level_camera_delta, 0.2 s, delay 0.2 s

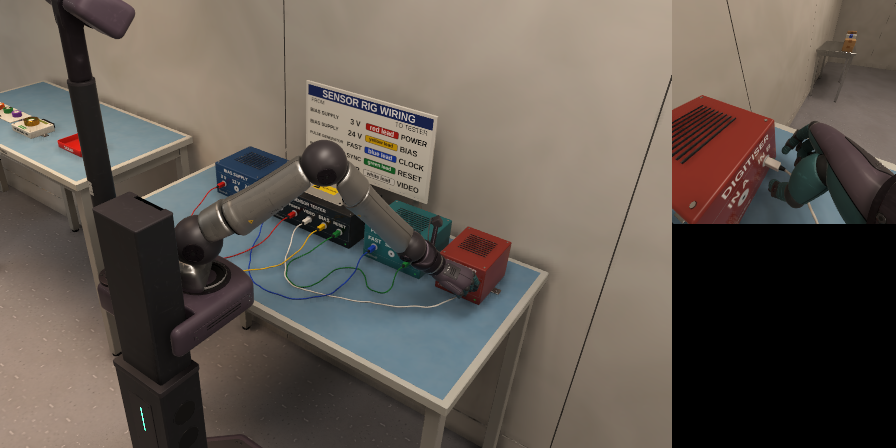R 371 1004 1316, 27 82 50, 88 0 -48, 26, tips 15 19 124, 15 77 125, 6 44 66, -10 42 59, -22 40 53. Base. Camera 1077, 2 53 85, 100 -3 0

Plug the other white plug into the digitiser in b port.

R408451472501505500514t500490500i500508500m500500508r500499505l500501505 B500500500
